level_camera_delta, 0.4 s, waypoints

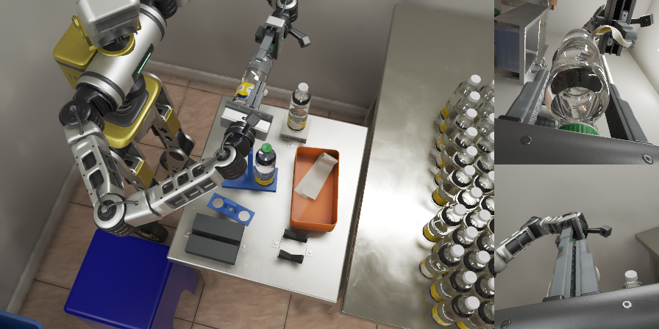R 30 936 643, 32 0 95, 94 10 -32, 2. L 34 1012 766, -37 -1 -93, 0 -100 2, 57. Base. Camera 1393, 0 90 43, 100 0 0

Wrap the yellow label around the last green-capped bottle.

R498490500498500496498 L500500501500500500490 B500500500
